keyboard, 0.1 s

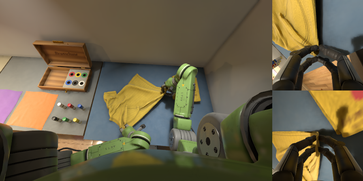R 206 706 357, -14 98 13, 74 19 -64, 0, tips 19 -8 146, 18 7 145, -18 5 144, -18 -9 146. L -63 748 97, -32 91 28, 53 41 -74, 0, tips 19 9 145, 18 -5 143, -18 -4 143, -18 5 144. Base. Head -6 63. Camera 779, 0 89 45, 100 0 0

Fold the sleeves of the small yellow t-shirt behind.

R> d4 f4 s3 k1 L> f2 s3 k1 e1
